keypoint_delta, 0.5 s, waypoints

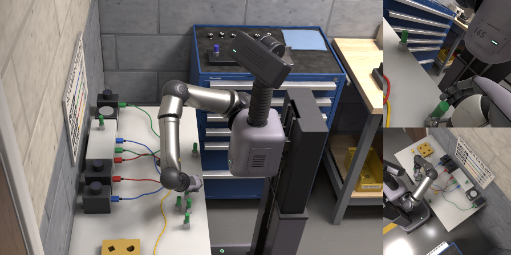R 47 1256 1164, -14 93 32, 91 -1 42, 29, tips 13 19 105, 20 60 105, 5 60 105, -8 34 55. Base. Camera 1311, 3 64 77, 100 -5 0

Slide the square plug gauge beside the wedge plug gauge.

R500501501511500504489501494t500507500i500493500m501494500r500500500 B500500500
